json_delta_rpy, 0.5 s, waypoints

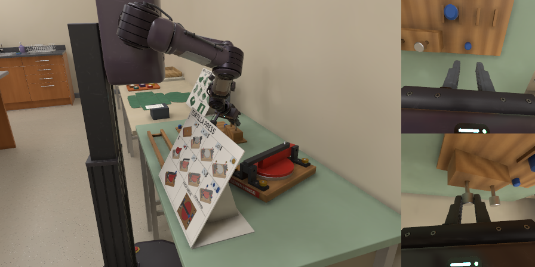R 473 251 912, 55 45 -71, -63 78 1, 20. L 464 419 968, 0 0 -100, -13 99 0, 28. Base. Camera 118 -1068 1396, 13 92 -37, 99 -14 -2

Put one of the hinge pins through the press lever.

{"right": {"position": {"x": 0.1, "y": 0.1, "z": 21.8}, "grip": 0.00}, "left": {"position": {"x": -0.1, "y": 0.1, "z": 0.1}}, "base": {"forward": -0.1, "left": -0.1, "turn_left": 0.0}}
